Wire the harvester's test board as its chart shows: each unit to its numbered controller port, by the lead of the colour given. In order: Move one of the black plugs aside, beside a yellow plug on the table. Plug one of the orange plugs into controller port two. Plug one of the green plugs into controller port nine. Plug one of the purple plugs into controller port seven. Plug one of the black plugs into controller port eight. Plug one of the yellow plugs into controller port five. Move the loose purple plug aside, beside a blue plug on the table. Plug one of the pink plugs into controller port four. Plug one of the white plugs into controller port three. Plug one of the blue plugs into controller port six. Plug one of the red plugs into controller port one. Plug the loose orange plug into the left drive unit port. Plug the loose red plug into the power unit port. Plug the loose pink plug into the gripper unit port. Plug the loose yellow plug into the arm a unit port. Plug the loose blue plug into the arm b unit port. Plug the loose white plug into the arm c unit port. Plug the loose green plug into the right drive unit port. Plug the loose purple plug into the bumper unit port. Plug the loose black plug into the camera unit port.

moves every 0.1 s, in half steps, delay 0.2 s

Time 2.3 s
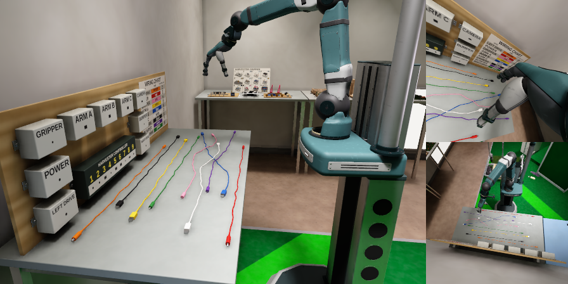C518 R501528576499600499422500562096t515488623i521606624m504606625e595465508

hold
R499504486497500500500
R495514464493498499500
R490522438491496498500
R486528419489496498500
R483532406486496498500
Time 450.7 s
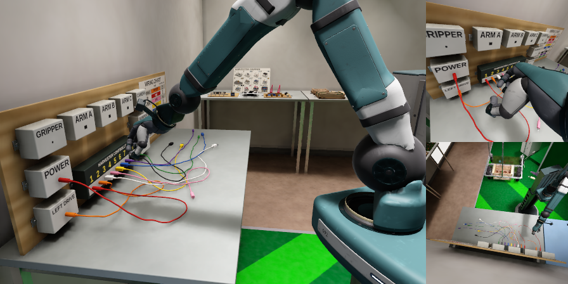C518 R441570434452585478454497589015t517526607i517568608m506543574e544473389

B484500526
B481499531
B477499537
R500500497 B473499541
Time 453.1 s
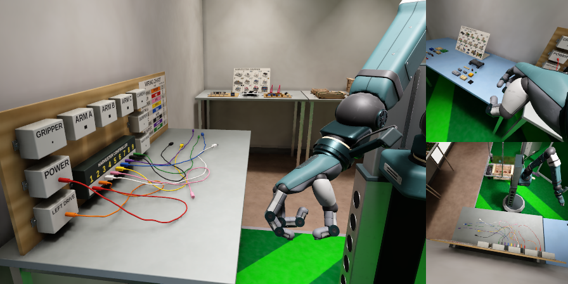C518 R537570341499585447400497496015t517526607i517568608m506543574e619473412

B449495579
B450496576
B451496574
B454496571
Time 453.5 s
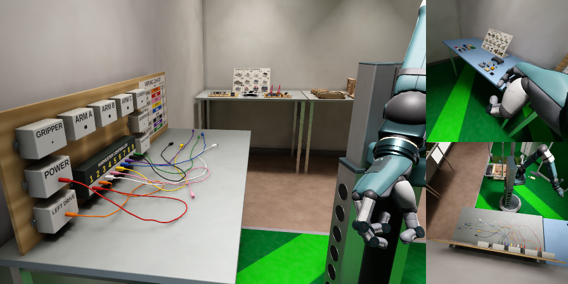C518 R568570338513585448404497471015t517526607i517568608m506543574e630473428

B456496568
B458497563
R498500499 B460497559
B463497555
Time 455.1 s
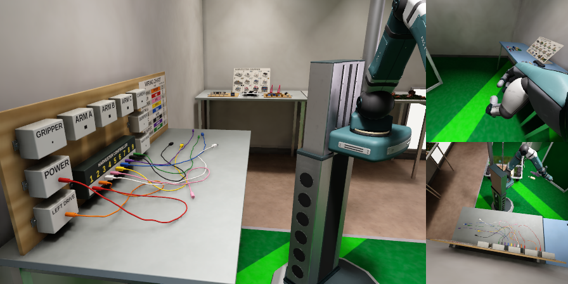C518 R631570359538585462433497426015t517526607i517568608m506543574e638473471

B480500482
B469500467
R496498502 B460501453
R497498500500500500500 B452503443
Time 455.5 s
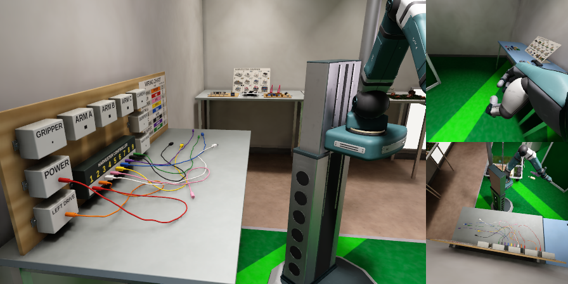C518 R621570365536585461431497428015t517526607i517568608m506543574e631473477

B445504436
R497498503 B438505433
B434505431
B432506430
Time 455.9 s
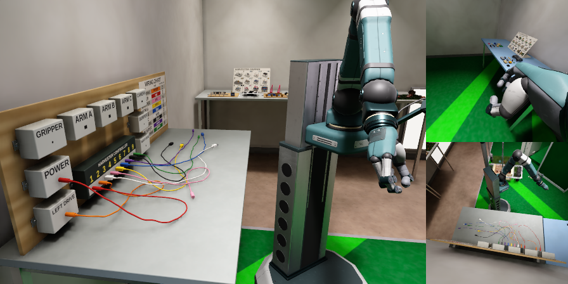C518 R583570388529585456420497440015t517526607i517568608m506543574e611473496

B430506429
R500500500 B431506432
B433506436
B438506441
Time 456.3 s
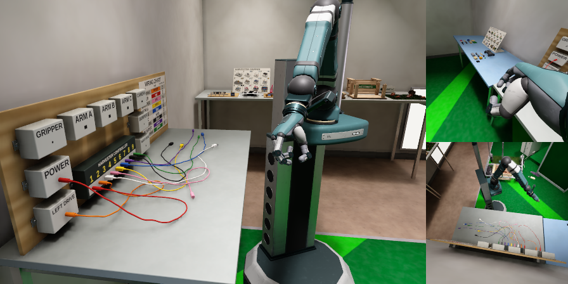C518 R545570420521585452411497455015t517526607i517568608m506543574e594473518

B443505448
B450504457
R501500498 B458503465
R501500498 B468503473
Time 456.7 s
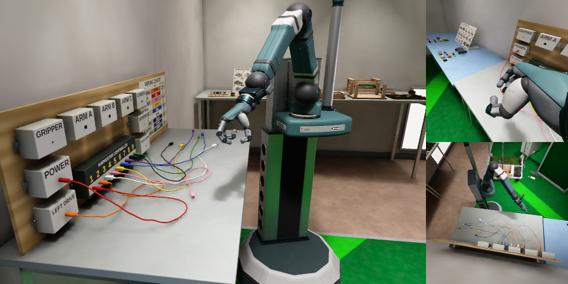C518 R514570459512585448404497472015t517526607i517568608m506543574e579473547

B478503482
R501502498 B488502492
R503502497
hold
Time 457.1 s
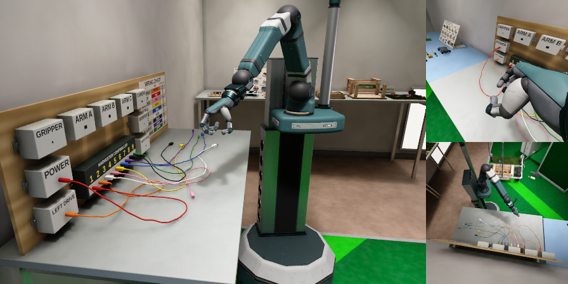C518 R502570479508585447402497479015t517526607i517568608m506543574e573473565

hold
hold
hold
hold
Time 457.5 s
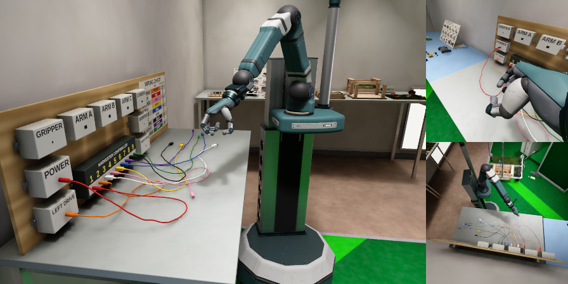C518 R503570478509585448402497479015t517526607i517568608m506543574e573473565

hold
hold
hold
hold
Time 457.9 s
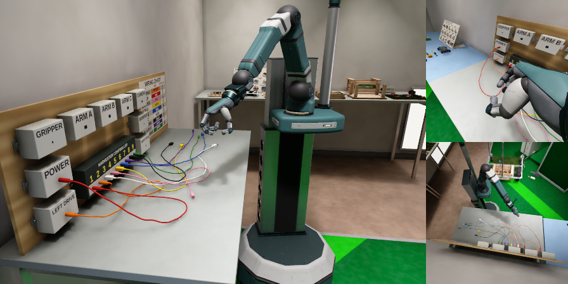C518 R502570479508585448402497479015t517526607i517568608m506543574e573473565

R490520505500502500500 B500500500
R478544510500504500500
R466566515500506500500
R459578520500508500500
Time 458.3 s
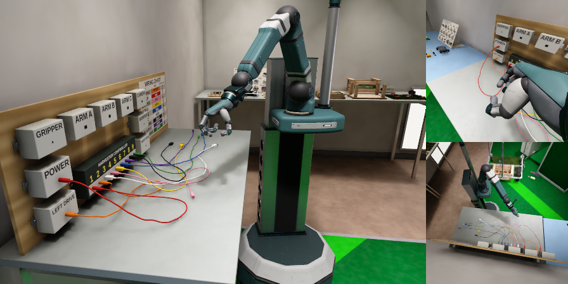C518 R501573480508585448402497480015t517526607i517568608m506543574e572474565

R456584523500510500500
R455588524500510500500
R453588523499508502500
R453588523499508502500
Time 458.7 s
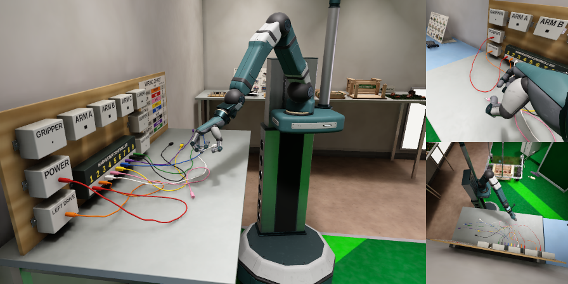C518 R492589483505585447401497486015t517526607i517568608m506543574e563481559

R457588519500508500500
R462584510500506500500
R474572496
R488556487499498502500
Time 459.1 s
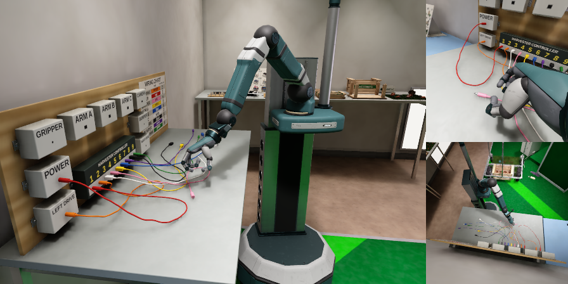C518 R483609487502585447400497491015t517526607i517568608m506543574e551493552

R496530489
R498508496500500500500
hold
hold
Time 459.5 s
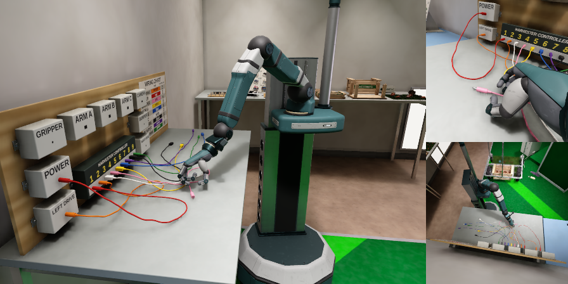C518 R481619485502585447400497491015t517526607i517568608m506543574e545502548

R499506480500498500500
R496514462500494500500
R496522459
R498526469500496500500
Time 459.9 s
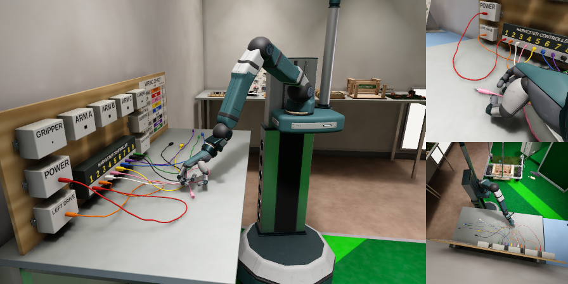C518 R480620481503585447401497490015t517526607i517568608m506543574e544505546

R500522482
R501518493
R500510500
hold
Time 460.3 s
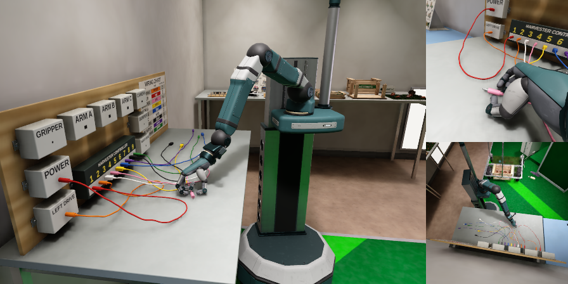C518 R480624476504585447401497488015t517526607i517568608m506543574e543509543

Rt500505500i501494499
hold
hold
Ri500495500
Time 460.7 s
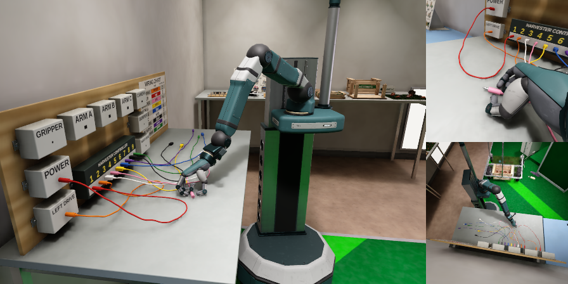C518 R480625476504585447401497488012t518528606i518565608m506543574e543510543

Ri500495500
Rt499502500
Rt499503500i501495500
Rt499504500i501495500
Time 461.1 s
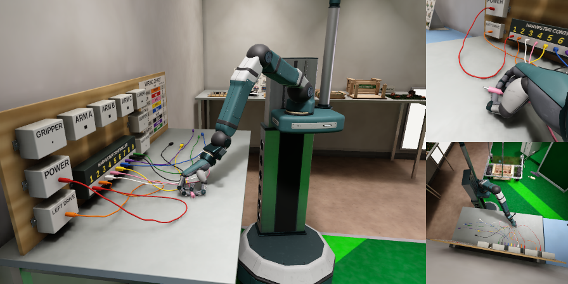C518 R480625476504585447401497488005t519531606i518560608m506543574e543510543

Rt499504500i500497500
Rt499500500i500499499
Rt499502499i500497498m500500499
Rt500504498i501495497m500500497
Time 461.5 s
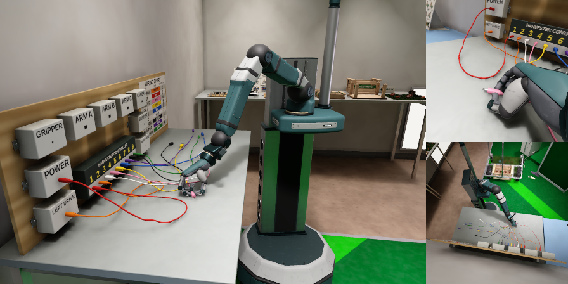C518 R480625476504585447401497488002t518533606i518557609m506543574e543510543

Rt500505498i501495497
Rt500506498i501494497m500500497
Rm500500497
Rm500500497
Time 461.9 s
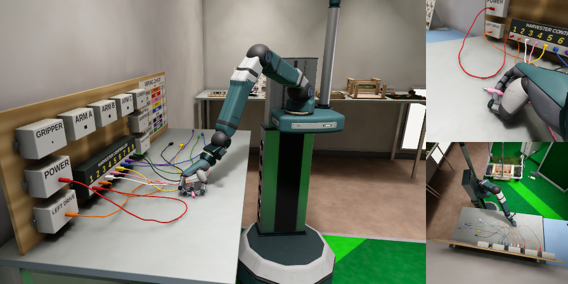C518 R480625476504585447401497488001t519534606i519556607m506543571e543510543

Rm500500497
Ri501495498m500500497
hold
Rm500500497
hold
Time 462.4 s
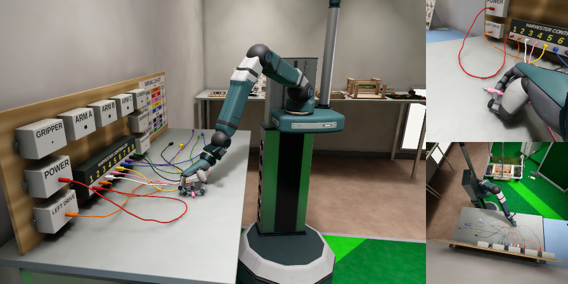C518 R480625476504585447401497488000t519534606i519556608m506543567e543510543

hold
R500494500t500506497m500501498
R500482500
R500464500t500505497
R506448502498502499500t499503499i500497499m500501500
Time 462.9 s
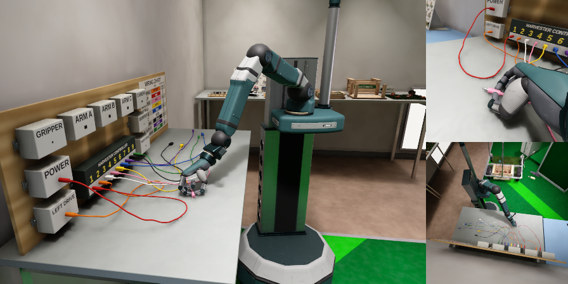C518 R480624476504585447401497488001t518534606i519556608m506544564e543510543

R524436505495506493500i500498499m500500501
R545430512492510488500t500502499m500500502
R564432518490514481500t500503498m500500503
R574438522488516477500i501496498m500500502
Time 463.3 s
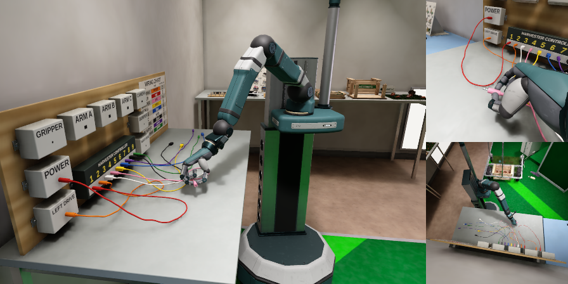C518 R483612477505583444400500491001t518534607i518556608m506545564e547501546

R580442521487518475500t501504498m501500500
R580444521487518475500i501495498m500500498
R581444520488518474500t501505497i501494497
R582442521488518474500t500506497
